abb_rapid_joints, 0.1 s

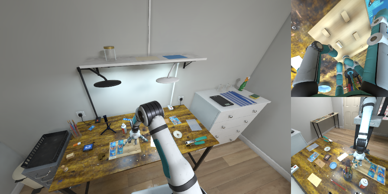R joints -16 52 96 6 30 9, 598 170 59, 3 6 -100, 100 5 3, 27, tips 0 -21 133, 111 -36 131, 13 17 133, -13 18 133, -112 -36 130. Torso joints 727. Base. Camera 30 172 943, 82 -15 -56, -18 -98 0
MoveAbsJ [-16.2,51.9,95.8,5.6,29.7,8.5], vmax, fine, tool0;
g_MoveTo 27.0;
Set_thumb [0.0,-21.4,133.0];
Set_index [111.2,-36.0,130.8];
Set_middle [12.6,17.2,132.7];
Set_ring [-12.6,17.7,132.9];
Set_little [-111.5,-36.3,130.4];
Set_torso [727.4];
Set_base [0.0,0.0,0.0];

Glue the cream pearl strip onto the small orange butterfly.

MoveAbsJ [-16.6,52.9,95.9,7.3,28.5,5.3], vmax, fine, tool0;
g_MoveTo 26.7;
Set_thumb [0.0,-21.5,133.1];
Set_index [112.7,-36.4,129.1];
Set_middle [12.6,16.8,132.7];
Set_ring [-12.6,17.8,132.9];
Set_little [-112.9,-37.0,129.0];
Set_base [0.0,0.1,0.0];
